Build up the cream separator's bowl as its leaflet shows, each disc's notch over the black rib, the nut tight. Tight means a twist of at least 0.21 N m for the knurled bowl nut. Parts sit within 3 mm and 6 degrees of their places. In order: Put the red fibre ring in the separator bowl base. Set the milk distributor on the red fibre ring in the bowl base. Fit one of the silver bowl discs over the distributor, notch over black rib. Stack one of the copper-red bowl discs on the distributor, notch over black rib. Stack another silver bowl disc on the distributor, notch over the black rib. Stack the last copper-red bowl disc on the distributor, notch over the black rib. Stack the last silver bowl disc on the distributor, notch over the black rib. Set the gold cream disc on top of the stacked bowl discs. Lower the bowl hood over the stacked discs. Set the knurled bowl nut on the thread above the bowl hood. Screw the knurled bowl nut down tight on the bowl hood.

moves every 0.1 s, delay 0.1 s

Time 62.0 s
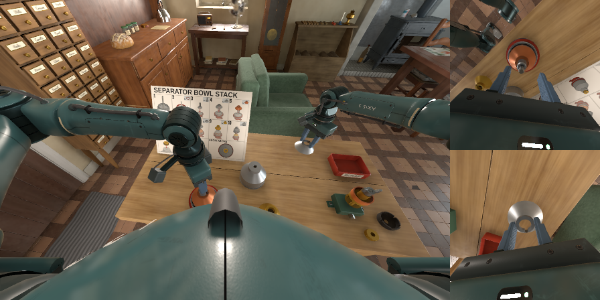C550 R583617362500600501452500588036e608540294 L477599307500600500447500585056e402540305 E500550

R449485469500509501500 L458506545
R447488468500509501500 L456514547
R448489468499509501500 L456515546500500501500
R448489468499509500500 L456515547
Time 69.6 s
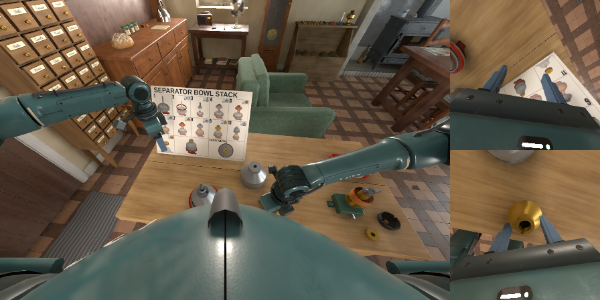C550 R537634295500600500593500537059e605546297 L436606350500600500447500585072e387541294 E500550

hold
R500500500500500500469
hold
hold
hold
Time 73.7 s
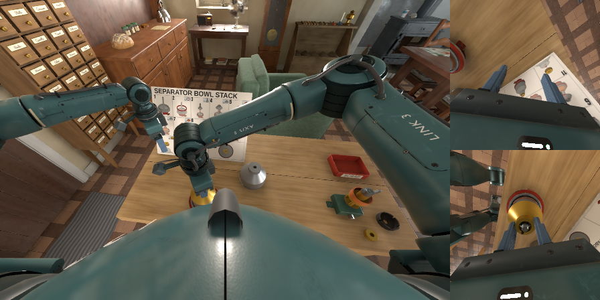C550 R479611304499600500458500591036e550532315 L436607350500600500447500585072e387541294 E500550

R500509500
R500505500
hold
hold
R500502500500500500520
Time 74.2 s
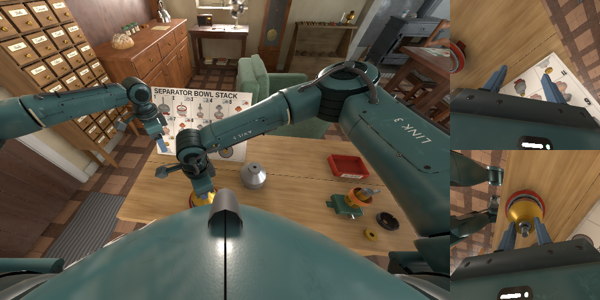C550 R479614304499600500458500591036e550535316 L436607350500600500447500585072e387541294 E500550

hold
hold
hold
hold
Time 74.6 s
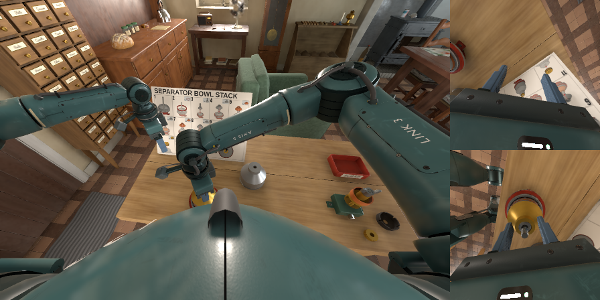C550 R479614304500600500458500591055e550535315 L436607350500600500447500585072e387541294 E500550

hold
R500499500
R501493500500501500500
R502484500500502501500 L501500500
R510472500500505501500e515479499 L509500498
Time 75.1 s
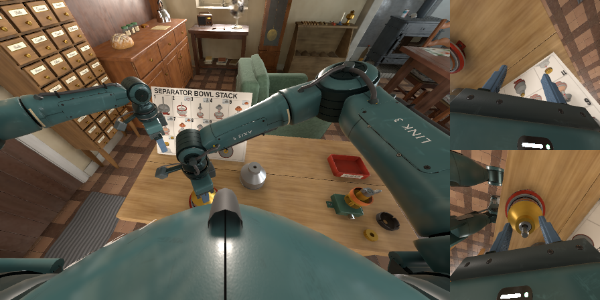C550 R479613304499600500458500591056e550534315 L436607350500600500447500585072e387541294 E500550

R522464500499509501497 L520501496
R540470499499514502500 L538502493
R555482498499517503500 L553502490
R564492497499518503500 L563504488
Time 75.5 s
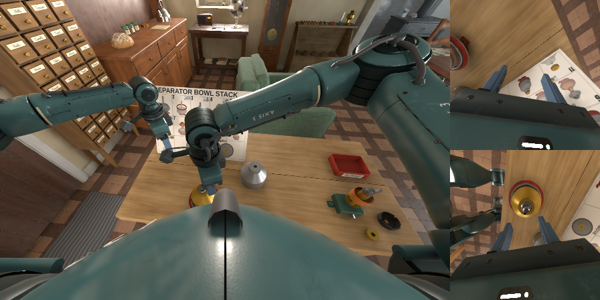C550 R488600304497600500470499595053e562525314 L445606349500600500447500585072e391542297 E500550

R565496498499518503500 L564504488e538504524
R565497498499518503500 L565504488e543501524
R565497498499519503500 L565504488
R565497497500519503500 L566504487
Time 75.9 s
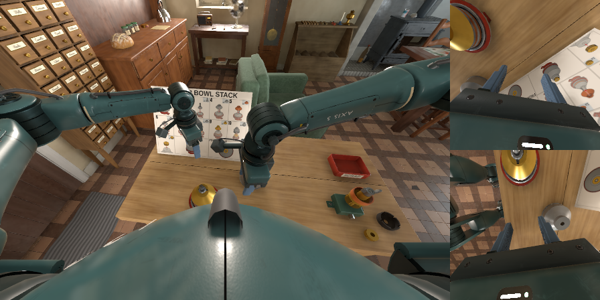C550 R515597303492600500496499600053e592523305 L471609344500600500447500585072e406544307 E500550

R566497497500518503500 L566504487
R565497494500518503500e559510427 L565503488
R565497491500519502500 L565503488
R564496487501519502500 L564503487e557503503
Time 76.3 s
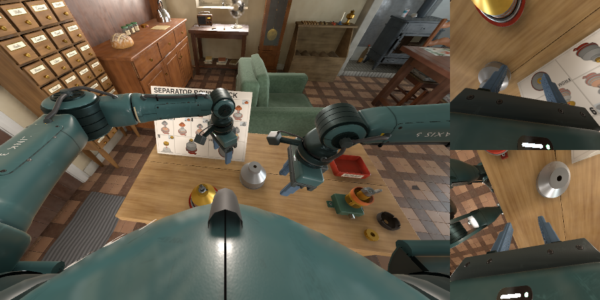C550 R542596302487599503522500597053e620527279 L499610338500600500447500585072e428546314 E500550

R563497484501518502500 L559503488e554501499
R562497480501518503500 L544503491
R562497478501519502500 L528502495
R563496477501519502500 L513501498
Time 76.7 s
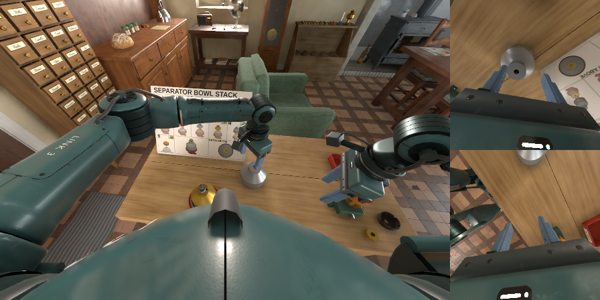C550 R567594295483598509548500588053e632538240 L522611334500600500447500585072e450547314 E500550

R562497477501518502500e477529421
R563498477502519501500e471526433
R562500477502519501500e470520445
R560510478502521502500e471513455
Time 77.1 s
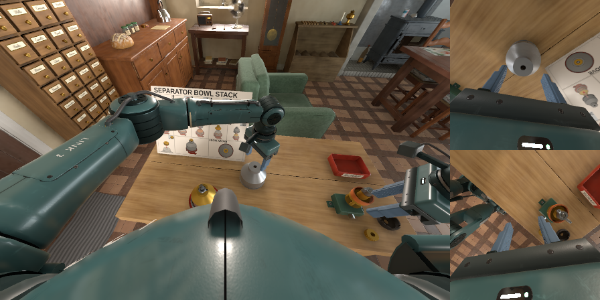C550 R593593286483597517570500572053e624550205 L526612333500600500447500585072e454548314 E500550

R555524480503523502500e472512464
R541542486503524501500e476512474
R524555492503523501500e485499482
R512561498503520500500e500479493
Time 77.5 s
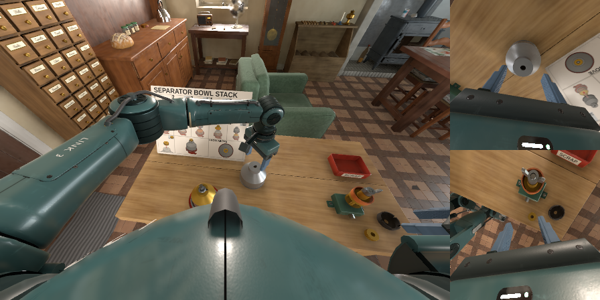C550 R615602279486596526589501546053e612556190 L526611333500600500447500585072e454548314 E500550

R506558499503517500500e510470501
R502544500503512500500e512478508
R500529500502508500500e508490507
R500514500e503499504
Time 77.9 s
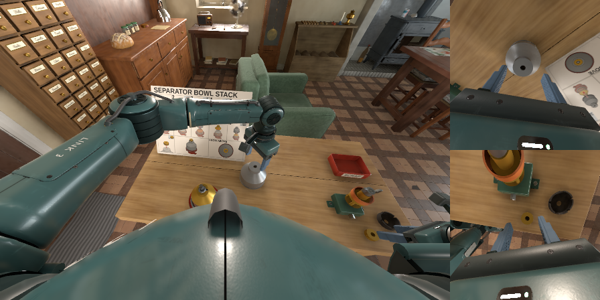C550 R618625278492594532597501523053e614548189 L526611333500600500447500585072e454548314 E500550

hold
R500501500500501500500 L500500500
hold
hold
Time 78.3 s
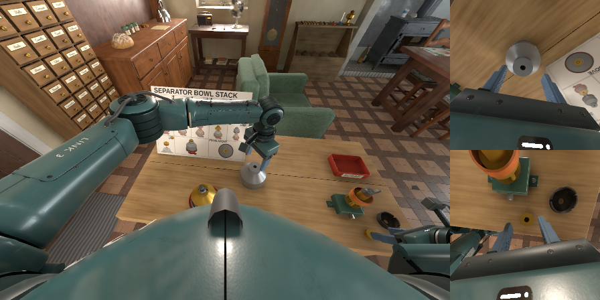C550 R618629278493594533598500519053e615548190 L526612333500600500447500585072e454548314 E500550

hold
L501505499
L502512498
L502521498
L502525499
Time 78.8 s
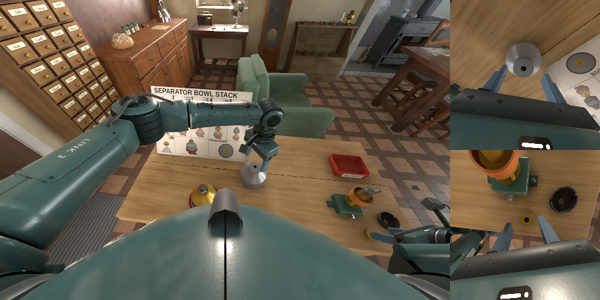C550 R618629278493594534598500519053e615548190 L526614333500600500447500585072e454549313 E500550

L502522499
L501514499
L500507499
hold
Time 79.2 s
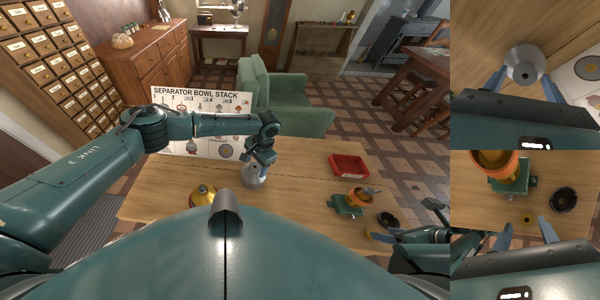C550 R618629278493594534598500519053e615548190 L527622332500600500447500585072e456554312 E500550

hold
L500500500500500500467
hold
hold
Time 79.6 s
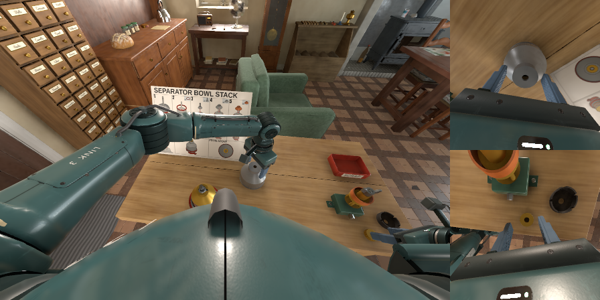C550 R618629278493594533598500519053e615548190 L527623332500600500447500585070e456554312 E500550

hold
hold
hold
hold
